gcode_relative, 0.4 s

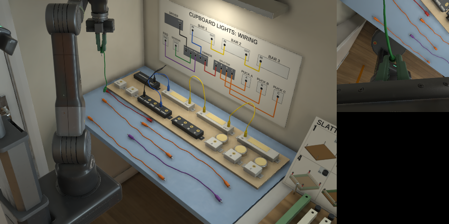R 440 294 388, -15 -14 -98, 67 -74 0, 12. Camera -469 -954 1233, 57 54 -61, 69 -72 1

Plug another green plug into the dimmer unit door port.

G91 G1 X-47.8 Y-8.5 Z-4.5 A0.0 B0.0 C0.0 S0.0
